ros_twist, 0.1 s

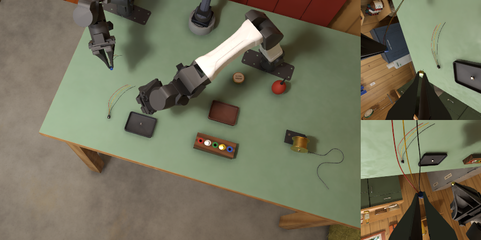R 368 -196 151, 60 49 -63, -56 82 11, 9. L 401 -68 138, 9 -79 -60, 38 58 -72, 7. Camera 821 172 1212, -32 -7 -94, -38 92 6

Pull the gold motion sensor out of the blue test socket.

right_twist: {linear: {x: 0.041, y: -0.085, z: -0.007}, angular: {x: -0.04, y: 0.19, z: -0.64}}
right_gripper: {position: 0.004}
left_twist: {linear: {x: 0.057, y: 0.067, z: -0.068}, angular: {x: 0.48, y: -0.52, z: -0.03}}
left_gripper: {position: 0.002}
